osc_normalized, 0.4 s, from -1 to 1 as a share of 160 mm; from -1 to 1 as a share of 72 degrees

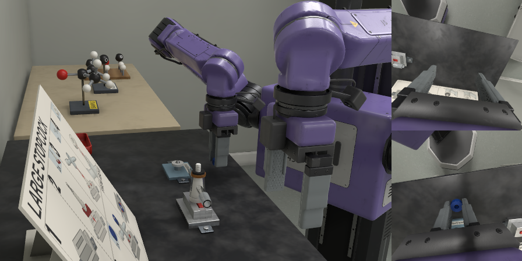R 293 -149 34, 0 0 -100, 45 89 0, 27. L 556 220 161, 0 0 -100, 48 88 0, 94. Base. Camera 1044 522 444, -67 -67 -32, -71 70 3

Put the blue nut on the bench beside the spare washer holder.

[0.001, -0.001, -0.073, 0.000, 0.000, 0.000, 0.63, 0.000, 0.000, 0.000, 0.000, 0.000, 0.000, -1.00, 0.000, 0.000, 0.000]
